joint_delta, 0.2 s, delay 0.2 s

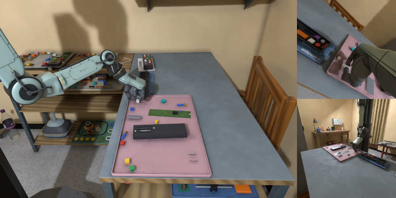R joints -33 5 92 -29 -72 52, 557 211 814, 2 -1 -100, 96 -27 2, 1, tips 22 41 129, 24 70 130, 8 53 86, -14 48 76. Torso joints 725. Camera 433 -659 1359, 17 84 -52, 98 -22 -3

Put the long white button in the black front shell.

R480538505496450501499t501503499i501497500m500500498r500501497
